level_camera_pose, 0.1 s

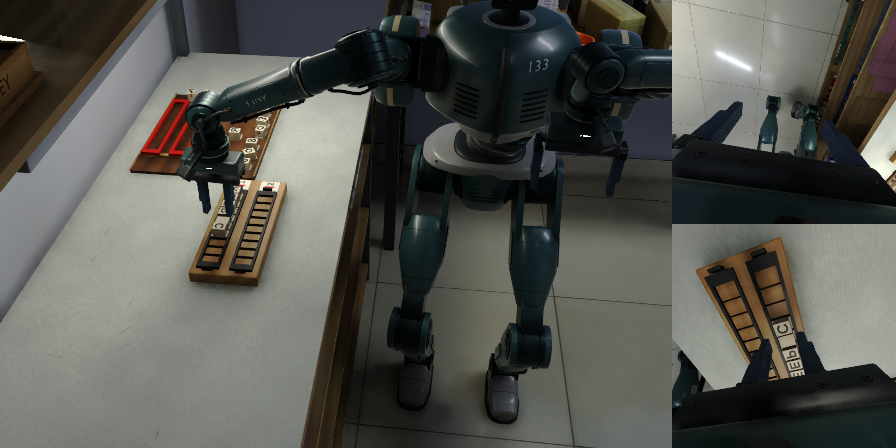R -240 880 1174, -1 100 -1, -98 -1 19, 36. L 378 721 1015, 0 100 0, -98 0 19, 110. Base. Camera 1790, -1 62 79, 100 1 0
R440720543499600499402499519036 L595680504500600500402500519110 B500500500

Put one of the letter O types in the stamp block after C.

R441718551499600499411500546036
